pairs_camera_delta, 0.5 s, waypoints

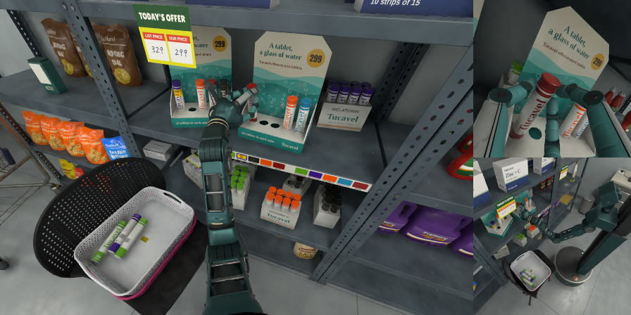R 52 -191 635, 69 -61 39, 72 50 -48, 24, tips 0 -34 158, 13 7 152, -11 6 153. Base. Head 9 43. Camera 851, 0 -74 -68

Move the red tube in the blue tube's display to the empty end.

position x=+8 y=+3 z=+26 rotation rx=-8.1 ry=-2.6 rz=+2.8 grip=-15 thumb thumb_x=+0 thumb_y=+9 thumb_z=-2 index index_x=-3 index_y=-2 index_z=-1 middle middle_x=+6 middle_y=-3 middle_z=-3
